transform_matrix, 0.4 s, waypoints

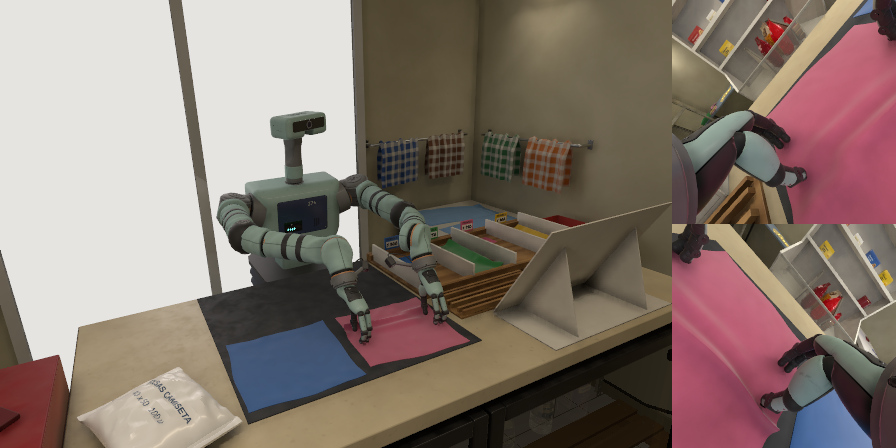R 699 -103 8, 1 -1 -100, 100 -6 1, 42, tips 13 11 105, 18 66 106, 3 66 105. L 719 91 8, 2 0 -100, -100 7 -2, 40, tips 13 -13 105, 18 -65 105, 3 -66 105. Base. Camera 1540 -539 589, -86 40 -31, 43 90 -5
right matrix: 0.058 0.998 0.012 0.699 0.998 -0.058 -0.005 -0.103 -0.004 0.012 -1.000 0.008; gripper: 0.042; thumb: 0.013 0.011 0.105; index: 0.018 0.066 0.106; middle: 0.003 0.066 0.105
left matrix: -0.066 -0.998 0.020 0.719 -0.998 0.066 -0.002 0.091 0.001 -0.020 -1.000 0.008; gripper: 0.040; thumb: 0.013 -0.013 0.105; index: 0.018 -0.065 0.105; middle: 0.003 -0.066 0.105
base: 0.000 0.000 0.000

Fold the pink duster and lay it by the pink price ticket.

right matrix: 0.058 0.998 0.021 0.702 0.998 -0.058 -0.008 -0.103 -0.007 0.021 -1.000 0.005; gripper: 0.029; thumb: 0.013 0.015 0.104; index: 0.018 0.064 0.106; middle: 0.003 0.065 0.105
left matrix: -0.067 -0.998 0.020 0.719 -0.998 0.067 -0.002 0.091 0.001 -0.020 -1.000 0.007; gripper: 0.024; thumb: 0.013 -0.015 0.104; index: 0.018 -0.063 0.105; middle: 0.003 -0.065 0.105
base: 0.000 -0.001 0.000
